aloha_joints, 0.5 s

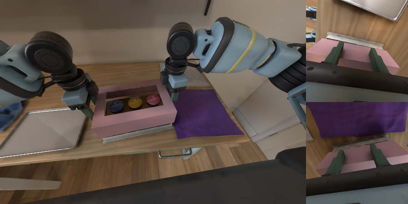R joints 125 32 -85 105 96 -96 -22, 487 -122 95, 0 1 -100, -100 -9 0, 61. L joints 119 42 -77 114 95 -101 -13, 458 175 94, -1 0 -100, 100 8 -1, 62. Torso joints 368. Base. Head -8 50. Camera 204 -11 405, 64 -9 -77, -14 -99 0
[2.072, 0.733, -1.349, 1.984, 1.650, -1.765, -0.228, 0.56, 2.177, 0.567, -1.487, 1.826, 1.673, -1.672, -0.390, 0.56, 0.368, 0.000, 0.000, 0.000, -0.140, 0.873]

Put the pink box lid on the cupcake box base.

[2.062, 0.727, -1.353, 1.988, 1.641, -1.754, -0.231, 0.56, 2.166, 0.567, -1.489, 1.836, 1.665, -1.657, -0.373, 0.55, 0.368, 0.000, 0.000, 0.000, -0.142, 0.873]
